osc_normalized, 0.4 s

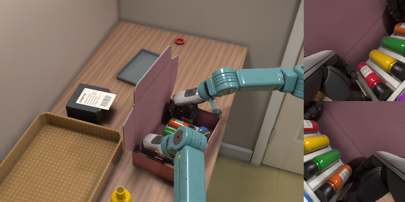R 739 -85 32, 8 -4 -100, 95 29 7, 21, tips 15 22 125, 15 72 125, 6 43 74. L 714 111 32, 7 -3 -100, -100 5 -7, 22, tips 15 -21 124, 15 -72 125, 6 -44 75. Base. Camera 332 709 960, 40 -60 -69, -83 -56 1

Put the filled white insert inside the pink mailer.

[0.001, -0.028, 0.014, -0.051, -0.011, 0.080, 0.46, -0.005, -0.020, -0.004, -0.003, 0.012, 0.000, 0.000, 0.000, 0.000, -0.002, 0.025, 0.009, 0.050, -0.004, -0.083, 0.47, -0.004, 0.006, 0.000, -0.002, -0.012, 0.000, 0.000, 0.000, 0.000, 0.000, 0.000, 0.000]
